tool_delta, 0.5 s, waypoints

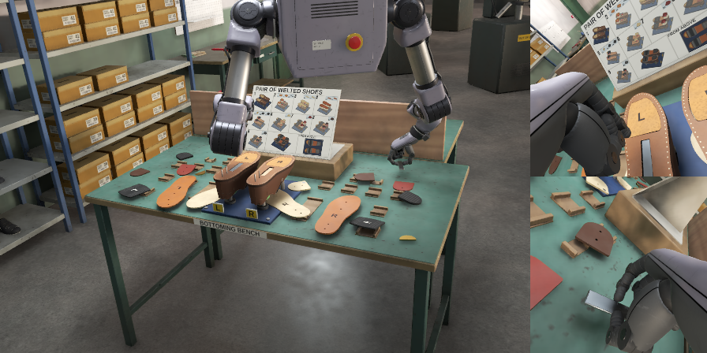R 490 809 1881, 0 100 0, -95 0 30, 5, tips 16 31 108, 22 58 110, 5 45 65, -12 41 58, -27 39 53. L -141 617 1751, -2 99 16, -12 16 -98, 0, tips 21 -44 80, 20 -45 124, 5 -43 75, -11 -40 66, -27 -38 60. Base. Camera 837, -3 40 92, 100 7 0

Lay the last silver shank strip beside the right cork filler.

R509511435503500510495t500504498i500496498m500499500r500500501l500500500 L500500500t500500500i500498500m500500500r500500500l500500500 B500500500
